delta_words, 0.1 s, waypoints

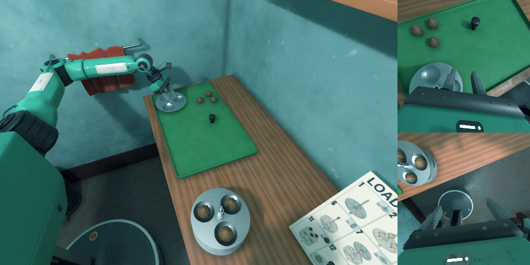R -62 404 -32, 0 100 0, 16 0 -99, 110. L -153 603 773, 51 85 -15, -27 -1 -96, 36. Base. Camera 706, -3 74 67, 100 4 0

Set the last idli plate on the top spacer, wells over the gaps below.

R right 0 tipaway 0 L left 24 down 17 away 77 ccw 4 B500500500
